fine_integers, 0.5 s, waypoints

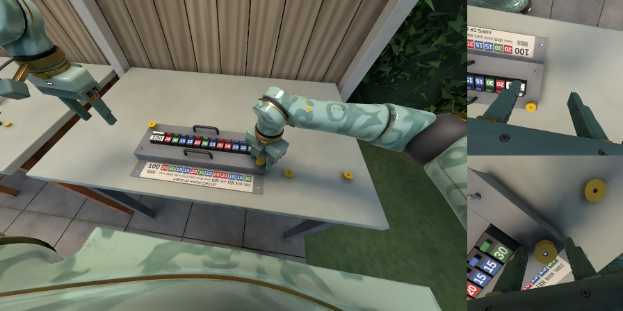R 416 -35 62, 0 -1 -100, -59 -81 1, 51. L 388 407 211, -1 0 -100, 7 100 0, 66. Base. Head 9 56. Camera 140 11 492, 55 9 -83, 15 -99 0
41643,-3539,6164,29810,-9688,50,5103,38848,40678,21096,-1092,-31297,-7,6621,0,0,0,1547,9829

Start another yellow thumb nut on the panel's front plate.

41815,-7611,12387,30270,-8488,25,5103,38831,40664,21110,-1092,-31299,-8,6621,1,10,0,1521,9824
